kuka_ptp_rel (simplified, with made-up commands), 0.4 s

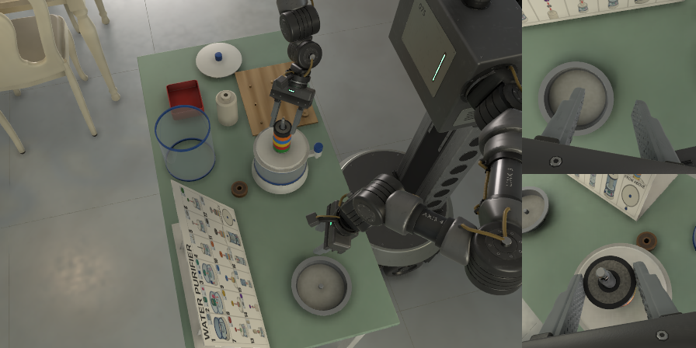R joints 100 19 -110 121 -41 -29 130, 498 8 960, 39 51 -77, 79 -61 0, 51. L joints 109 60 -117 122 -60 -10 127, 497 348 941, 32 -13 -94, -38 -92 0, 50. Torso joints 725. Camera 750 748 2077, -12 -47 -87, -97 25 0

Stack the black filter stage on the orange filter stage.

R: PTP_REL {A1 0.00, A2 0.12, A3 -0.02, A4 0.20, A5 -0.03, A6 -0.21, A7 0.02}
R: GRIP(63.8)
